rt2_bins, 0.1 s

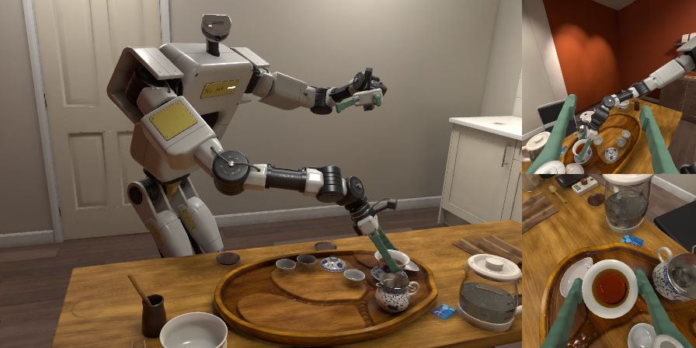R 820 -79 101, 58 17 -80, 28 -96 0, 100. L 603 158 516, 4 -100 -7, -97 -2 -25, 124. Camera 1026 -1272 711, -46 84 -30, 87 49 2

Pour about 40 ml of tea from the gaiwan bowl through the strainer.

0 131 125 140 130 127 127 69 128 128 128 128 128 128 0
